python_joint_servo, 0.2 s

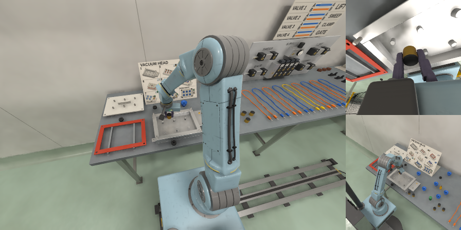R joints 2 24 20 117 -24 48 25, 480 105 94, 0 1 -100, -21 -98 0, 27. Torso joints 499. Base. Camera 16 168 625, 65 -14 -75, -21 -98 0
arm.servo_j([0.029, 0.425, 0.345, 2.034, -0.423, 0.835, 0.440])
arm.gripper.move(0.027)
torso.move(0.499)
base.move(0.000, 0.000, 0.000)

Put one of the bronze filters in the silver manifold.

arm.servo_j([-0.060, 0.479, 0.333, 1.984, -0.437, 0.832, 0.528])
arm.gripper.move(0.017)
